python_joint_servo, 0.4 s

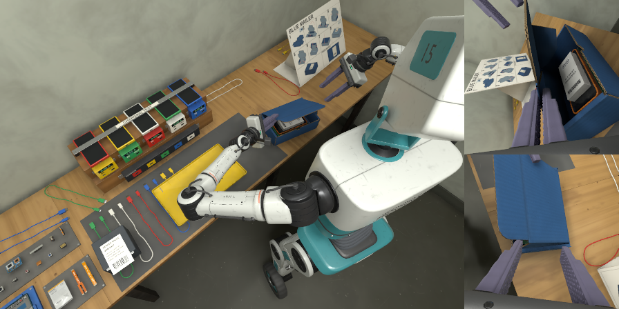R joints 82 67 -73 115 -84 71 -30, 467 -208 202, 26 41 -88, 95 -25 16, 59. L joints 55 53 -82 109 -63 9 -115, 489 14 128, 39 -87 -30, -57 2 -82, 5. Torso joints 387. Base. Camera -110 499 1049, 47 -22 -85, -43 -90 -1
right.servo_j([1.431, 1.170, -1.282, 2.011, -1.463, 1.244, -0.526])
right.gripper.move(0.059)
left.servo_j([0.953, 0.921, -1.428, 1.906, -1.099, 0.163, -2.012])
left.gripper.move(0.005)
torso.move(0.387)
base.move(0.000, 0.000, 0.000)

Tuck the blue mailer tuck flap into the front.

right.servo_j([1.590, 0.817, -1.381, 2.138, -1.770, 1.437, 0.143])
left.servo_j([0.921, 0.914, -1.407, 1.890, -1.091, 0.174, -2.035])
left.gripper.move(0.000)
torso.move(0.393)
